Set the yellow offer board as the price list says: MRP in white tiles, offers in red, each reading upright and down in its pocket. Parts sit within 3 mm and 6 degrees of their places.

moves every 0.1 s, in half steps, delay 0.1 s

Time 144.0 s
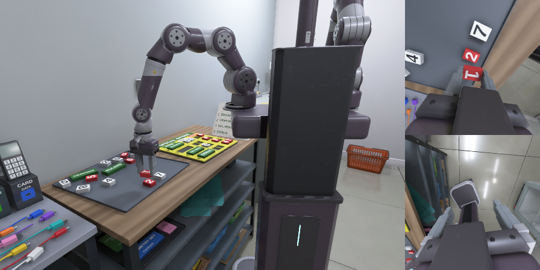C518 R646561524500600501595500470094e636446486 L447598450499600499598501482043e479479460

L536472622502436499500
L536480625502436499500
L537484623503436497500
L537486623504436499500
L538488625503434500500
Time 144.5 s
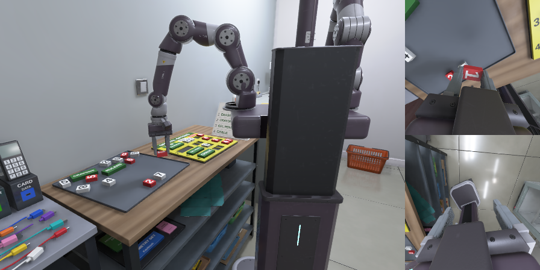C518 R646561524500600500595500470094e636446486 L456592484500600499591501541042e484471481

L538490625503434500500
L537492623503436500500
L537494623503436497500
L537494626503436497500
L537496626503436500500
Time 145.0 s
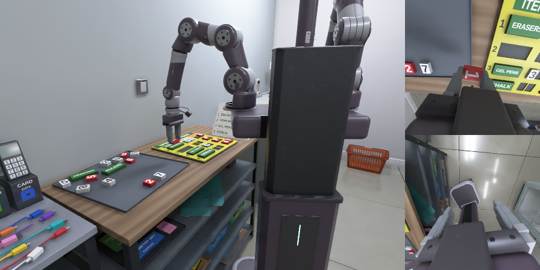C518 R646561524500600500595500470094e636446486 L466590517500600499551501586042e492471502

L538496625503436500500
L538496625504434499500
L538498625504434499500
L539502622502436499500
L537506623502436499500
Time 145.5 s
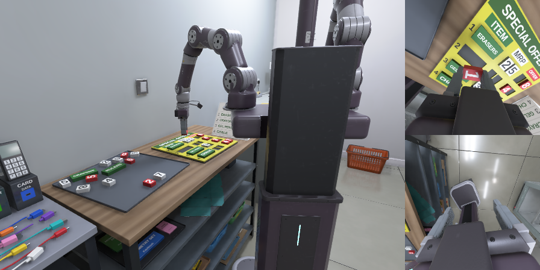C518 R646561524500600500595500470094e636446486 L475590551500600499492501600042e500476521

L537508623503436500500
L537512623503436500500
L536518622503434500500
L536532619503434500500
L534544608503438500500
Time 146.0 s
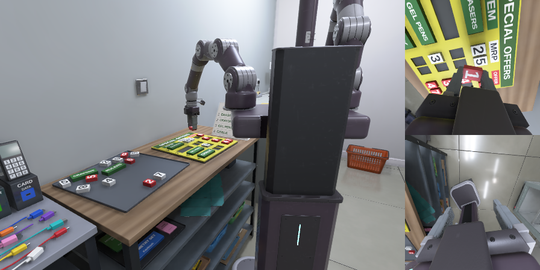C518 R646561524500600500595500470094e636446486 L484595584500600498436501577042e507491539

L525554579503452500500
L515556545503466500500
L507538520504482499500
L502518506
hold
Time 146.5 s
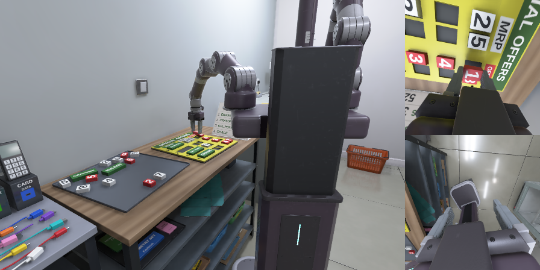C518 R646561524500600500595500470094e636446486 L488607596501600500418501557042e508507546

L502500499501500502500
L502498499
hold
hold
hold
L502496496
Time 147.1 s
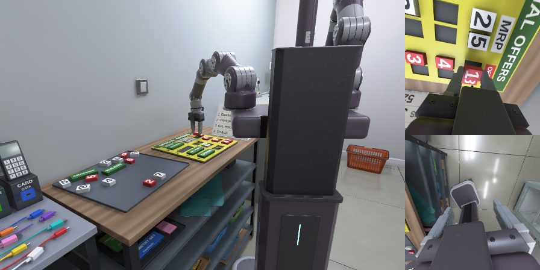C518 R646561524500600500595500470094e636446486 L488607596500600500418500557042e508507546

L500496494
hold
hold
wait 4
L500500497
L499504498
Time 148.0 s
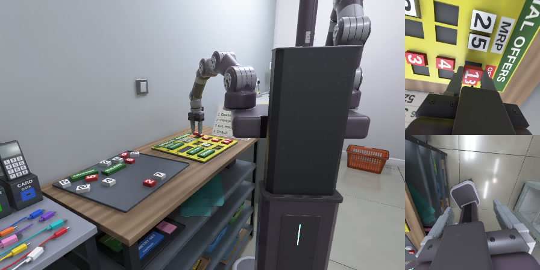C518 R646561524500600500595500470094e636446486 L487607596500600500418500557042e508506545

L499506498
L500508497
L500508497
L502508499
L502508499
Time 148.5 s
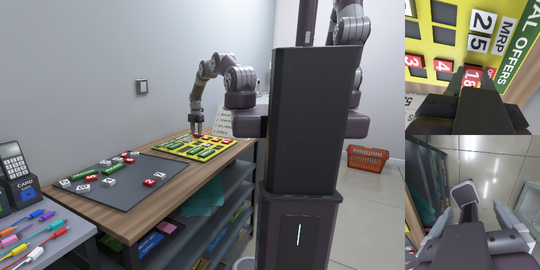C518 R646561524500600500595500470094e636446486 L487610596500600500418500557042e508509546

L502510499
L500508497
L500508497
L500510497
L502510499
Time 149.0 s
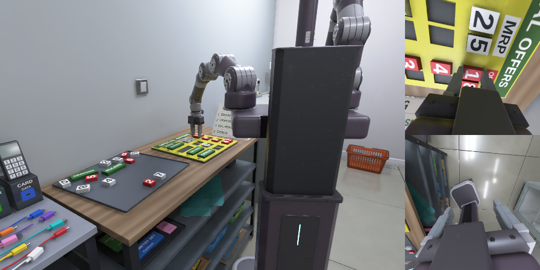C518 R646561524500600500595500470094e636446486 L487613596500600500418500557042e508512546

L502508499
L502498499
hold
hold
hold
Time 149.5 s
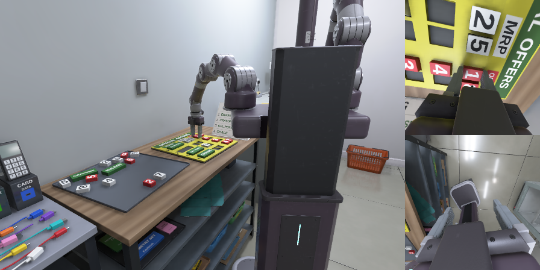C518 R646561524500600500595500470094e636446486 L487613596500600500418500557042e508512546

hold
hold
L502498499500500500511
hold
hold
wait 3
